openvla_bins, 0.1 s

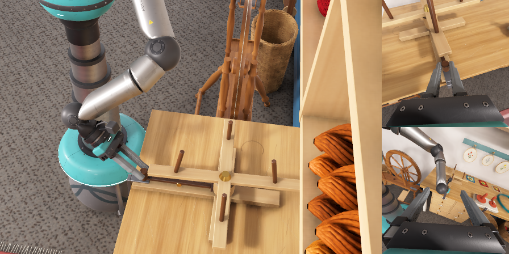R -459 -135 1102, 91 25 32, 9 64 -77, 80. L -130 118 1303, 70 64 32, -36 70 -61, 19. Camera 1905, 2 -65 -76

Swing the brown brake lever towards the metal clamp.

128 128 128 128 128 128 255 128 128 128 128 128 128 0
